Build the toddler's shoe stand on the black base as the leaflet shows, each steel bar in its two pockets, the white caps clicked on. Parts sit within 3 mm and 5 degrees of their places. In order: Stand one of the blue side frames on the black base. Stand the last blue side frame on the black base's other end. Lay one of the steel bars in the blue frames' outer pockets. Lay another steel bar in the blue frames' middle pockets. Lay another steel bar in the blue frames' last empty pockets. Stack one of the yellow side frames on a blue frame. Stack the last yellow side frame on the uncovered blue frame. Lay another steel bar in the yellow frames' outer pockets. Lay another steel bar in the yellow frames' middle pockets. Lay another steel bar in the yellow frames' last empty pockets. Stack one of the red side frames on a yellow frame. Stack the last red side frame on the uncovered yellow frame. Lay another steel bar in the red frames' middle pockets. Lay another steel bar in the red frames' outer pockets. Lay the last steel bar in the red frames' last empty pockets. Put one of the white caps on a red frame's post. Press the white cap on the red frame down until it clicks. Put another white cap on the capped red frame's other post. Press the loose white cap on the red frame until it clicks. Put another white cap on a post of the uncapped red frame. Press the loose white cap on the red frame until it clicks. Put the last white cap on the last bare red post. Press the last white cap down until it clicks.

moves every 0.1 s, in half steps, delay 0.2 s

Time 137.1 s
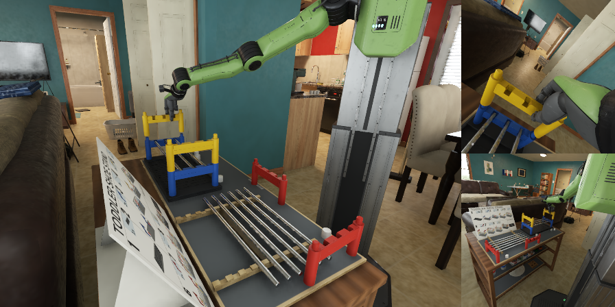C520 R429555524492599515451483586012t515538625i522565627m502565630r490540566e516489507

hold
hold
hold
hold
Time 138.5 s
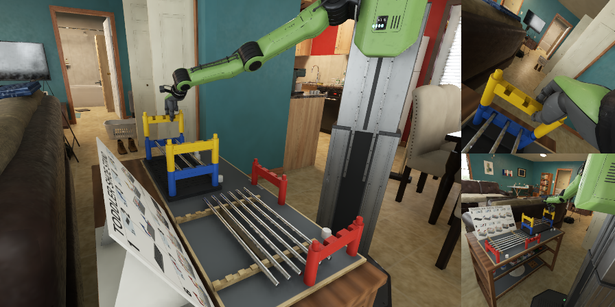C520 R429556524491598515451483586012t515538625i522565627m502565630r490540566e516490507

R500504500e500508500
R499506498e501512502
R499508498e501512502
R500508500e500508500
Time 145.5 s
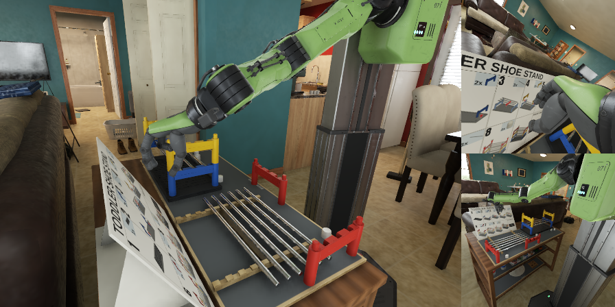C520 R462550365480597511407477527034t515522625i523571626m506572626r490540566e534493417

B557502529
B548501523
B535501517
R498498505 B519500509
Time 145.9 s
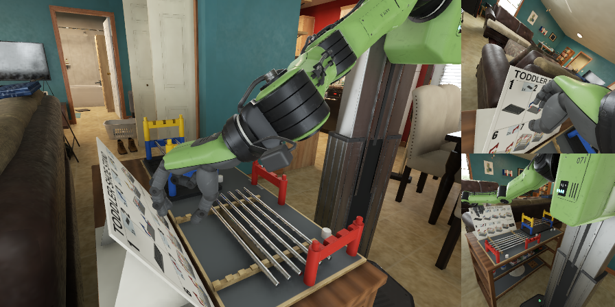C520 R480551326478597510405477519034t515522625i523571626m506572626r490540566e545494386

hold
hold
hold
hold
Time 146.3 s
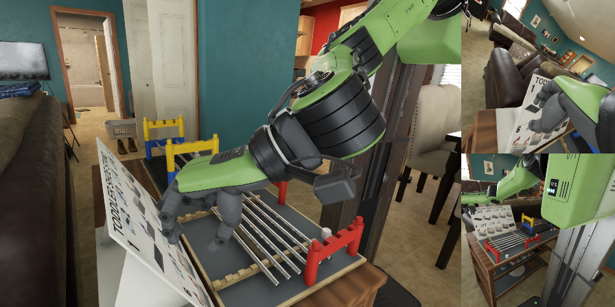C520 R485551315478597510404477517034t515522625i523571626m506572626r490540566e551494373

hold
hold
hold
hold
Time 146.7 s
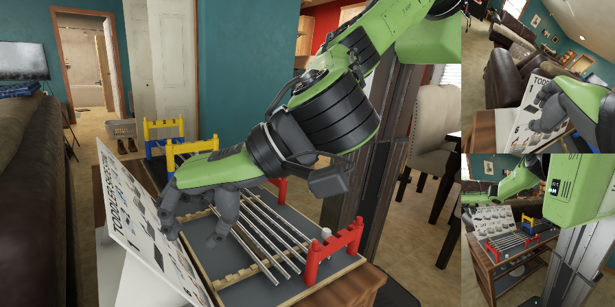C520 R485551316478597509404477517034t515522625i523571626m506572626r490540566e551494374

R503518509501496504500t500506500i500495500m500493500
R507538519503490508500
R510564533502484512500t500506500i500494500m500493499
R511574547500480513500t500504499i500498500m500497499
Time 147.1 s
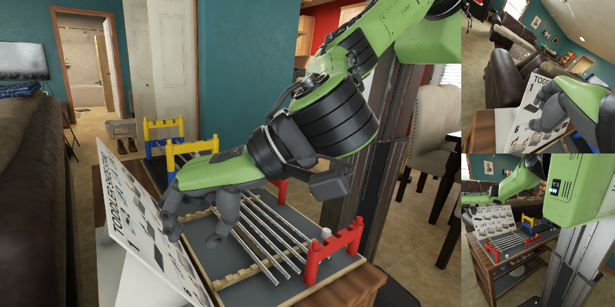C520 R486554318476597509404475514026t515526625i523568626m506566626r490540566e550496377

R515584563500476511500t501509498i500496499m500495498r500500498
R519582574498472507500t500502499i500498499m500499499r500500499
R520578582497470503500t500505499i500497499m500497499r500500499
R518570589497470499500t499497501i500500501m500502501r500500501
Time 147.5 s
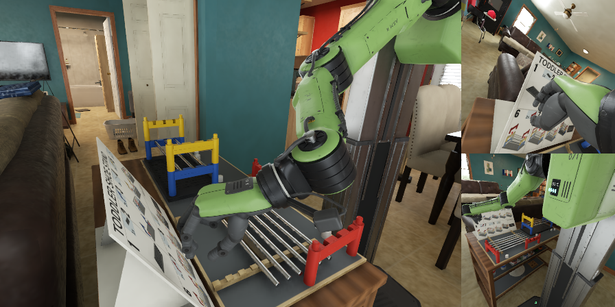C520 R488570329467594505406467498014t516533623i523563625m506561624r490540565e546502393

R516562594498470494500
R516556601500470487500t500497501
R519550602502472482500
R520544606505474479500
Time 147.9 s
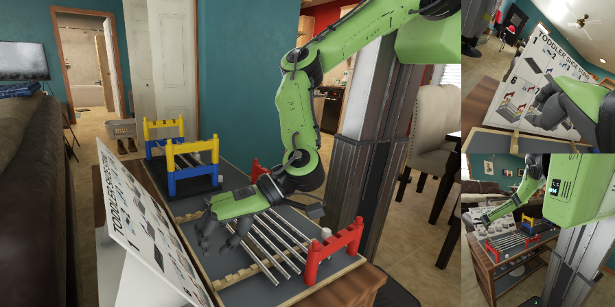C520 R492583348470595496407470478017t515531624i523563626m506563625r490540566e538498413

R519532604506476476500
R515520603509476473500
R515510599510478471500
R515506593512482470500
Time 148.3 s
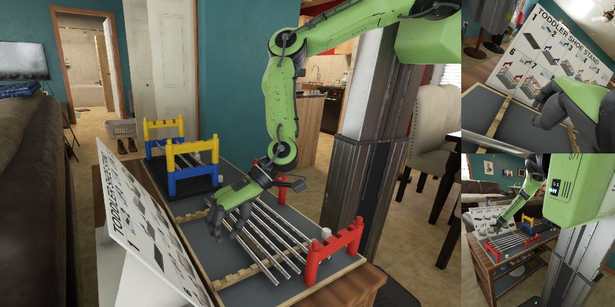C520 R496589368487599496409486461017t515531624i523563626m506563625r490540566e531485423

R513512570511488477500
R508520546508492486500
R505522524
R503518508
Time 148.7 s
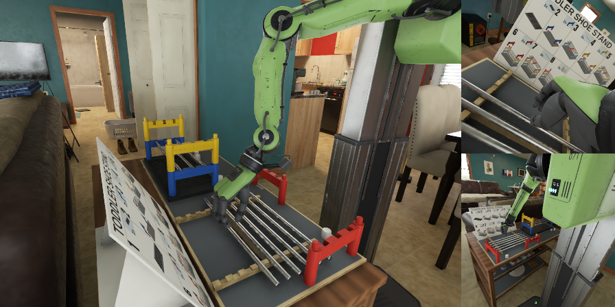C520 R499592383503600502412504452017t515531624i523563626m506563625r490540566e529478426

R501510502
R502504499501500502500
hold
hold
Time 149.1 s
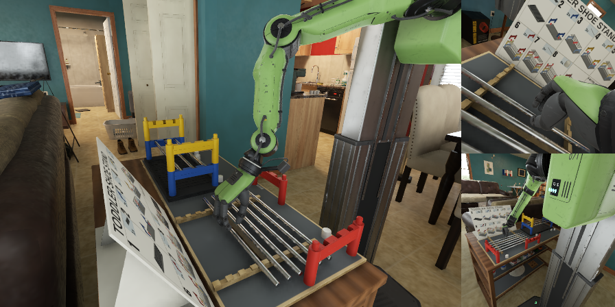C520 R500594384504600503413504451017t515531624i523563626m506563625r490540566e530481428

R497502499498500501500
R496506495
R496514495498502501500
R499520498
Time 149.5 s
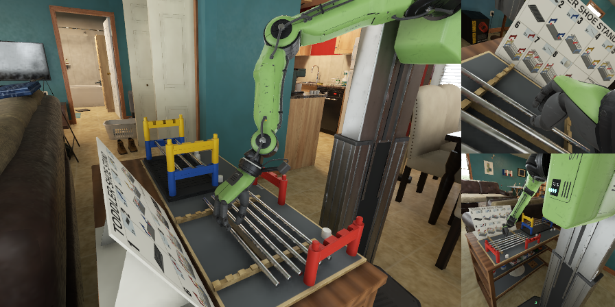C520 R499595383503600502413504451017t515531624i523563626m506563625r490540566e530482428

R500524500
R500520500
R500516500500500500500
R502510499
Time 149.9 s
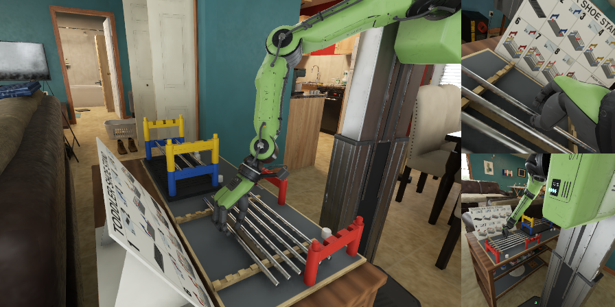C520 R499599383503600501412503452017t515531624i523563626m506563625r490540566e532486430

hold
R499500498
hold
hold
hold
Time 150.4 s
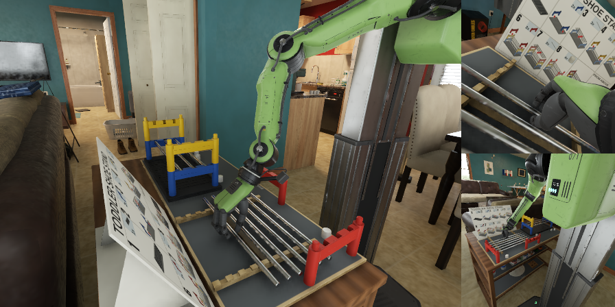C520 R499601383503600501412503452017t515531624i523563626m506563625r490540566e534490431

hold
Rt501509500i498494500m498494500
hold
Ri498494500m498495500
Rt500510499i499495500
Rt500513497i499493499m499496499
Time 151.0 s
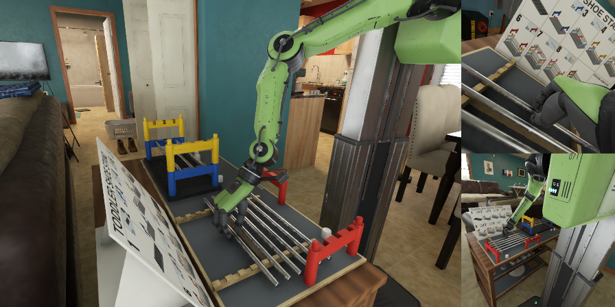C520 R499601383503600501412503452009t515535625i522559626m505559626r490540566e534490431

Rt501517495i499490497m499494498
Rt500515495m500493497
Rt500513496i499490497m501492497
Rt499512496m502491496
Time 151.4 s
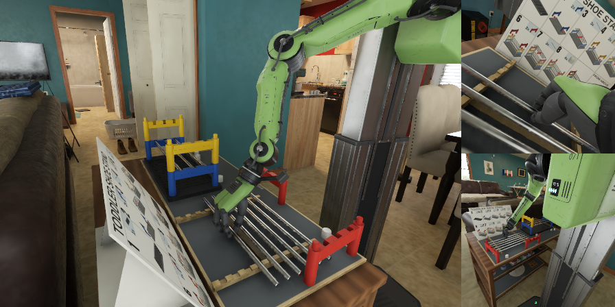C520 R499601383503600501412503452007t515536626i521557627m503558626r490540566e534490431

hold
hold
R500482500
R501462497
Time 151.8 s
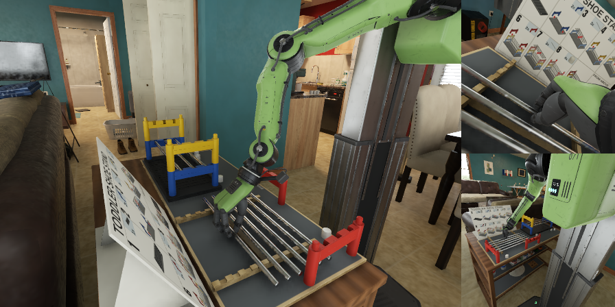C520 R499601383503600501412503452007t514534626i520556627m504557625r490540566e534490431

R513448478502494499500
R531450457500490500500
R546460429499484503500
R553470412496480506500
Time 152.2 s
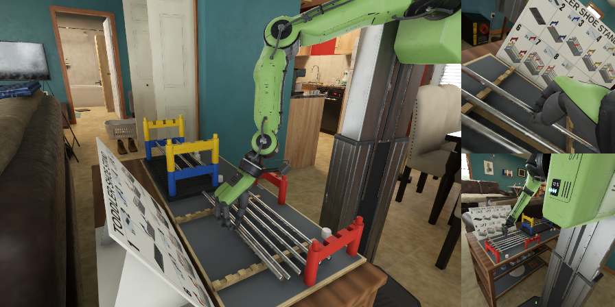C520 R501593380503600502414503450007t514534626i520556627m504556625r490540566e530482428

R558470402494476507500
R558466404494476507500
R559460406493476505500
R560458408493478505500
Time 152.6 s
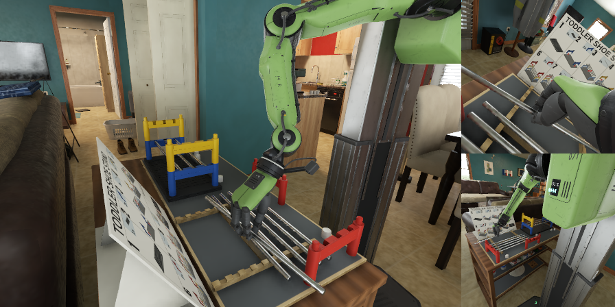C520 R512585360498600499423498436007t514534626i520556627m504556625r490540566e528476417

R560454409491478505500
R561454411491476505500
R562450413491476505500
R562448413489476506500
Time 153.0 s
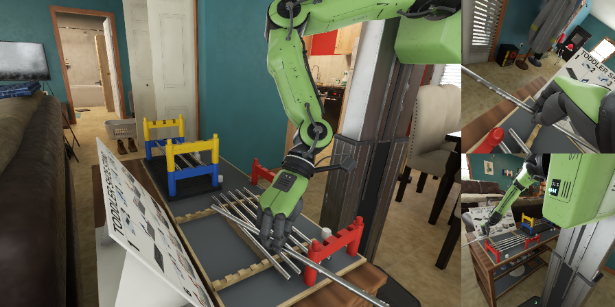C520 R524576341495600493434491425007t514534626i520556627m504556625r490540566e528474409

R560444416489476506500
R561442418488476507500
R563438421487474505500
R561438424487474505500
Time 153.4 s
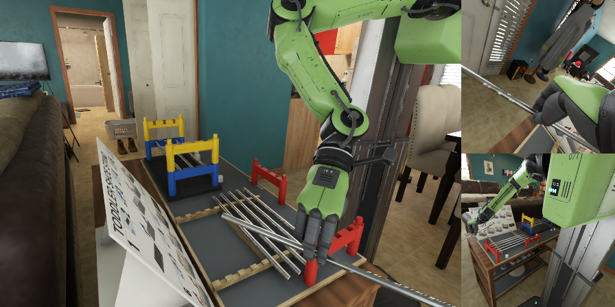C520 R536565324492598484449483416007t514534626i520556627m504556625r490540566e529474403

R557438430487476505500
R551444441487478505500
R540452453489482504500
R530464465492488503500
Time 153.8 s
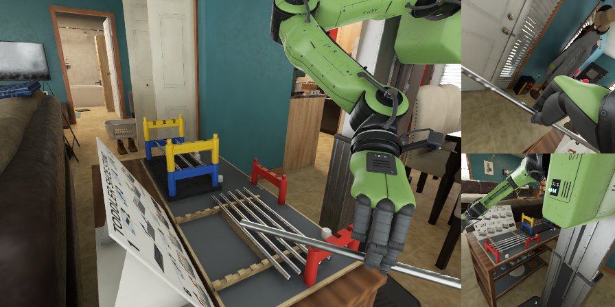C520 R548553310492596475464474410007t514534626i520556627m504556625r490540566e530473399

R516482481494494500500
R506494493
hold
hold
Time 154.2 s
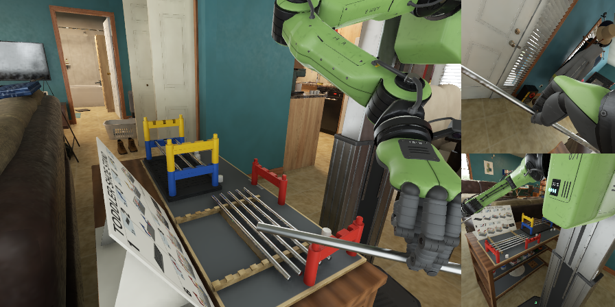C520 R552548305493595471470470410007t514534626i520556627m504556625r490540566e530474398

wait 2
B498500500
B491500499
B480500497
B468500494
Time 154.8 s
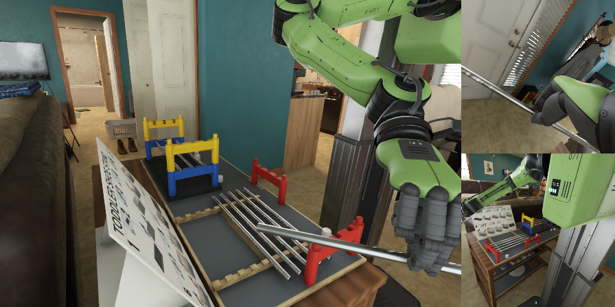C520 R551548305493595470470470410007t514534626i520556627m504556625r490540566e530474399

B458500491
R498496507 B449501489
B442501489
R500498500500498500500 B436501489
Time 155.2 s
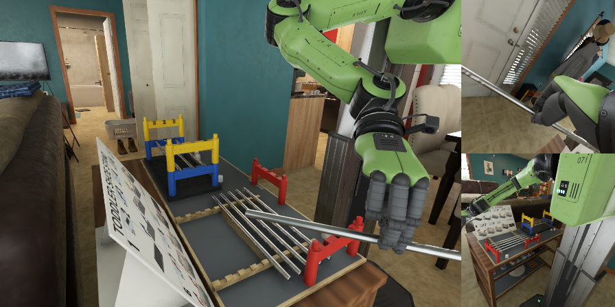C520 R545548319492595471469470410007t514534626i520556627m504556625r490540566e524474416

B431501491
R501498502 B428501489
B428501490
B429501490
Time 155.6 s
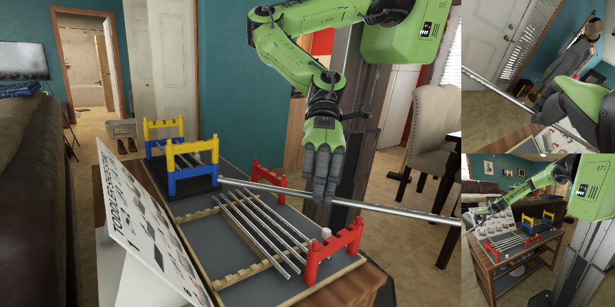C520 R535548343492595471467470411007t514534626i520556627m504556625r490540566e517474438

B431501490
B435501491
B441501492
B450500494
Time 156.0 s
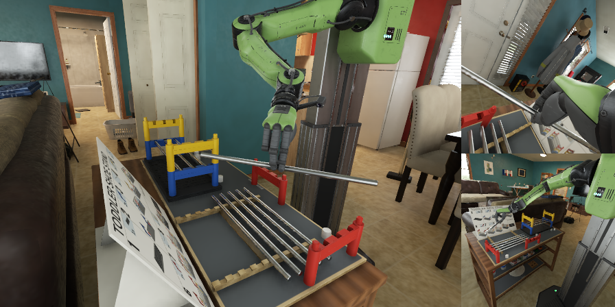C520 R521548379491595471464470412007t514534626i520556627m504556625r490540566e506474477

B459500495
B468500495
B478500496
B490500498
